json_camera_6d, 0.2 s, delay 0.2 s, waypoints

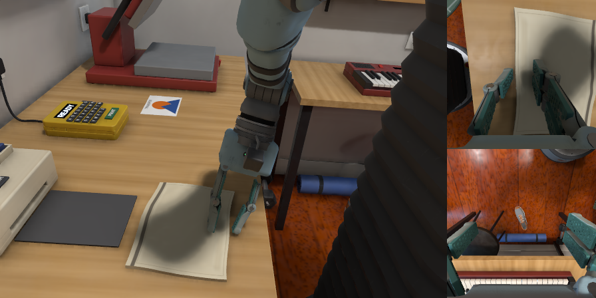R 814 -178 880, -7 84 54, -100 -7 -3, 120. L 6 118 530, -27 94 19, -96 -26 -8, 34. Camera 1206, 7 -84 -54
{"right": {"position": [0.814, -0.178, 0.880], "rotation": [-0.014, 0.536, -0.844, -0.997, -0.071, -0.028], "gripper": 0.120}, "left": {"position": [0.006, 0.118, 0.530], "rotation": [0.030, 0.207, -0.978, -0.962, -0.260, -0.084], "gripper": 0.034}}

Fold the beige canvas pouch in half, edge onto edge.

{"right": {"position": [0.811, -0.179, 0.880], "rotation": [-0.014, 0.536, -0.844, -0.997, -0.068, -0.026], "gripper": 0.120}, "left": {"position": [0.002, 0.123, 0.534], "rotation": [0.025, 0.224, -0.974, -0.963, -0.256, -0.084], "gripper": 0.034}}
